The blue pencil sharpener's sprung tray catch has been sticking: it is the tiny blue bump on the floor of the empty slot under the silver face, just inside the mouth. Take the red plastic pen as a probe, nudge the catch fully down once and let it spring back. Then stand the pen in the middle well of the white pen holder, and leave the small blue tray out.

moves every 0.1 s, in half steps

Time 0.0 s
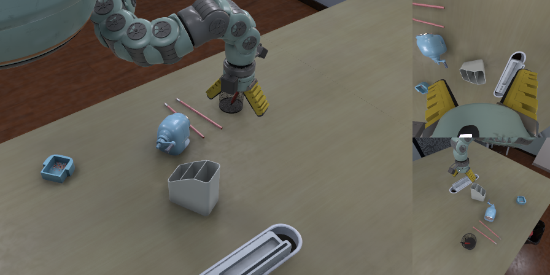C544 R518670452500600500588500452087e481619435

R500500500500500500460
R501502510502502498460
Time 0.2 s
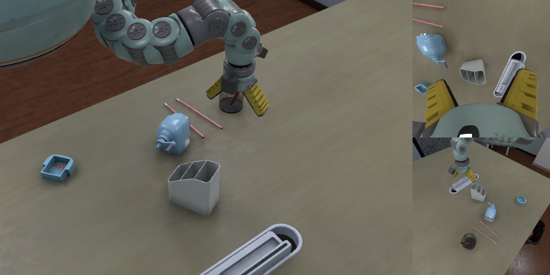C544 R518670452500600500588500452087e481619435

R504506528503506495460
R510510555509512493500
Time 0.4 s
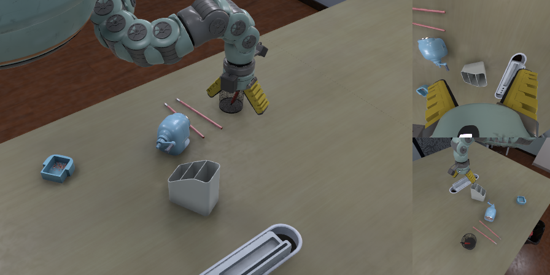C544 R519671455502600502586499450087e481619436

R516514581513518490500
R519516600514522486460
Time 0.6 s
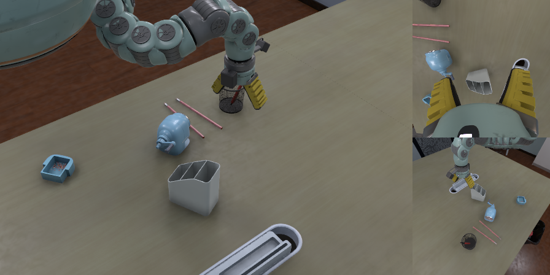C544 R520672464506600506583499444075e481622439

R518518613516524484460
R521518616518526483460
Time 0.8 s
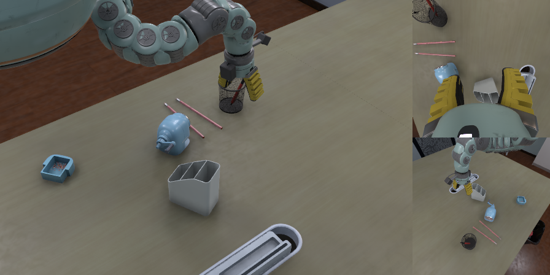C544 R522674475512599511578498437060e482625444

R521518618518526483462
R521518618518526483500
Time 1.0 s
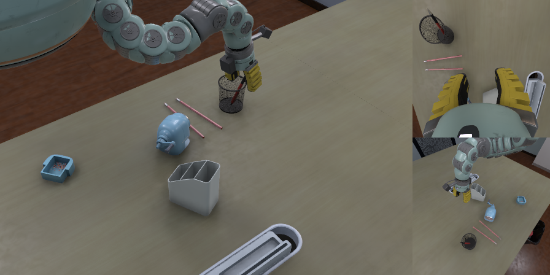C544 R524676487518597515571498430043e483628451

R522518620517526481500
R521518618517528481500
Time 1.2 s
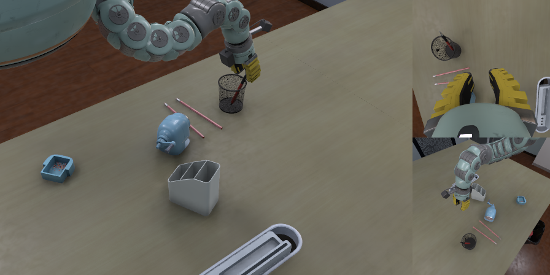C544 R526678499525595519565498424028e484632458

R521518618517528481500
R523518618517528481500
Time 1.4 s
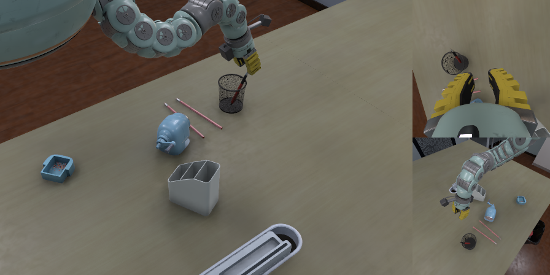C544 R529680511533592522557499418027e484634466

R524518620519526481500
R520518610517524481500
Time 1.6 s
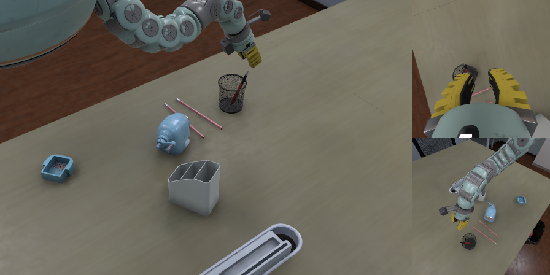C544 R531682523540589524549502413027e483637476

R519514602516522484500
R516510583512518486500
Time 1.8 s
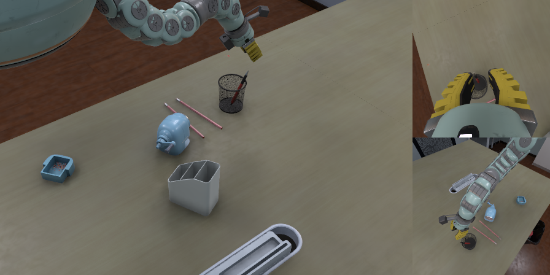C544 R532684533546585525542504410027e482638485

R510508557509514491500
R506504529505508493500
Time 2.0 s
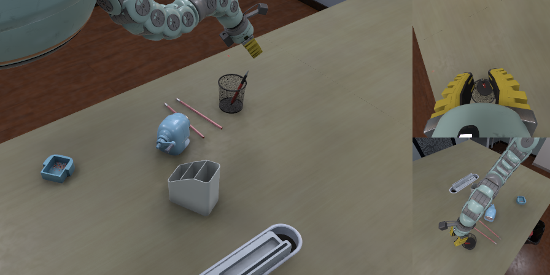C544 R533684537549584525539505408027e482639491

R504502512
R502502502
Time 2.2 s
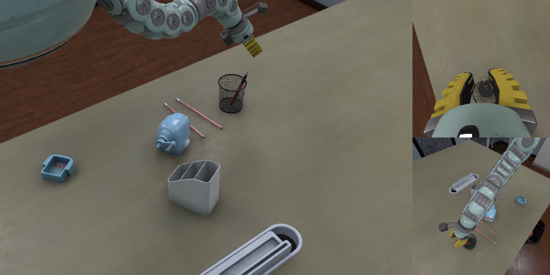C544 R533685539550583525538505408027e481639493

hold
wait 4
R502500498
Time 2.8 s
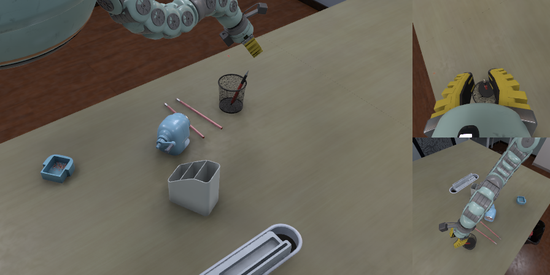C544 R533685539550583526538505408027e481639493

hold
hold
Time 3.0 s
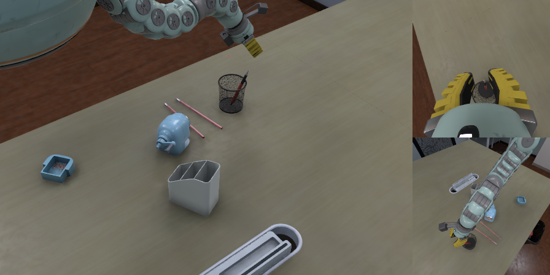C544 R533685538550583526538505408027e481639492

hold
R500502500
R500512500e504508499
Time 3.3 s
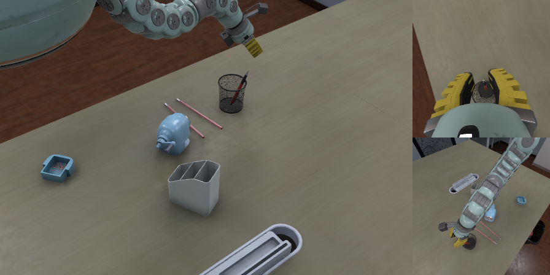C544 R534685538550583526538505408027e481639492

R500528500e504524499
R500544500e502540500
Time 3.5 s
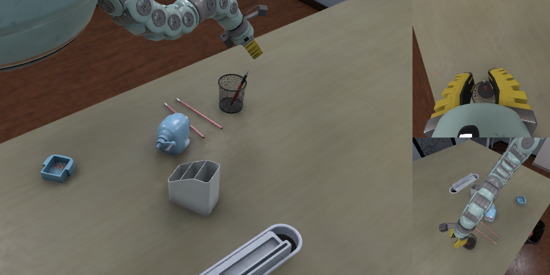C544 R534687538550583525538505408027e482641492

R500552500e498548502
R500552500e498548502
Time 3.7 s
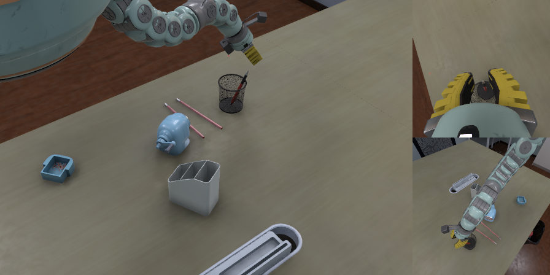C544 R534693538550583525538505408027e482645493

R500546500e500544500
R500532500e502540498
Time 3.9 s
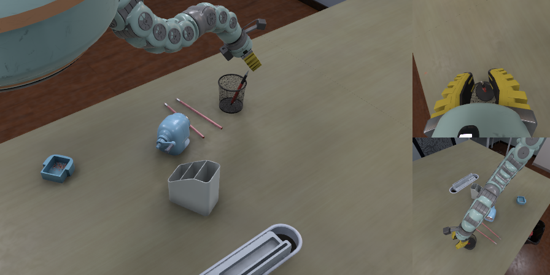C544 R534698538550583525538505408027e481650493

R500516502e502528498
R500504500
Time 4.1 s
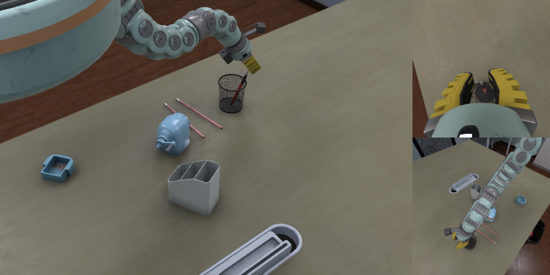C544 R533700538550583526538505408027e482653492

hold
hold
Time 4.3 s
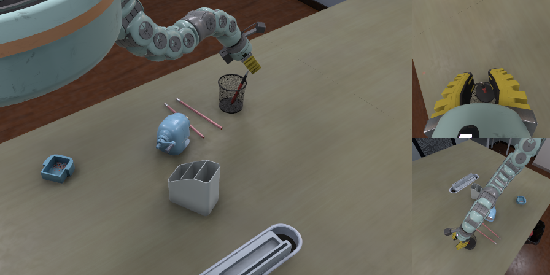C544 R533699538550583526538505408027e482654492

hold
hold
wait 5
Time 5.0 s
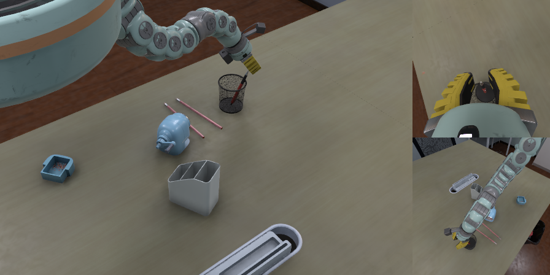C544 R533700538550583525538505408027e482654492

hold
R496516501
R492532503
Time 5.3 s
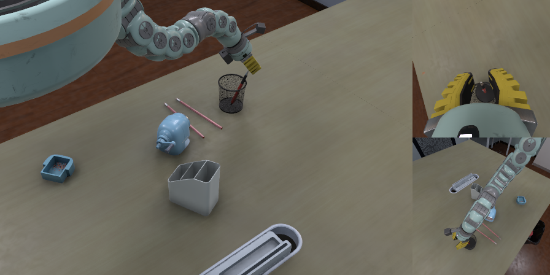C544 R534700538550582526538505408027e481654492

R488544504
R491540505500500500472
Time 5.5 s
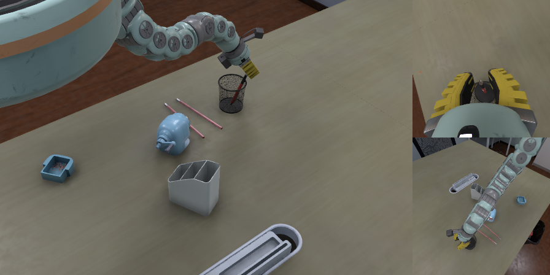C544 R532705539550583525538505408027e480655493

R494536503
R498526502
